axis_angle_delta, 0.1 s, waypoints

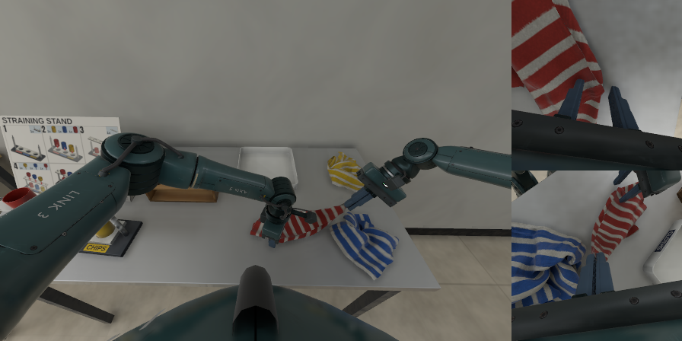R 449 -272 125, -8 56 -82, 50 74 46, 2. L 406 -60 18, 0 0 -100, -91 42 0, 37. Base. Head 0 43. Camera 112 0 574, 73 0 -68, 0 -100 0

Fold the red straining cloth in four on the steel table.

right rotation: -0.71 -0.05 0.70 0.4; gripper: 0.4
left position: -0.2 0.1 0.1; rotation: -0.05 -0.88 0.47 0.5; gripper: 3.1
base: 0.0 0.0 0.0
head: 0.2 0.0
